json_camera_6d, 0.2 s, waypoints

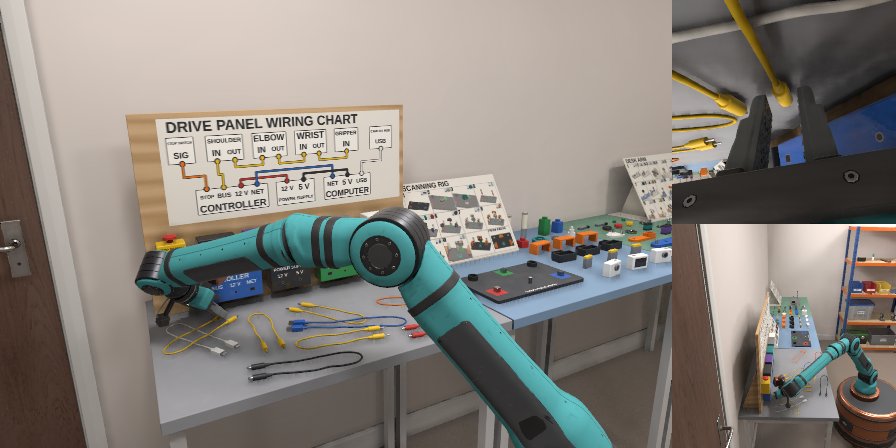R -307 231 1173, 41 54 73, -84 -10 54, 22. Camera 517, -4 -97 -24
{"arm": {"position": [-0.307, 0.231, 1.173], "rotation": [-0.368, 0.832, -0.414, -0.836, -0.102, 0.539], "gripper": 0.022}}

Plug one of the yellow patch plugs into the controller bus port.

{"arm": {"position": [-0.307, 0.235, 1.174], "rotation": [-0.369, 0.831, -0.416, -0.836, -0.101, 0.539], "gripper": 0.022}}
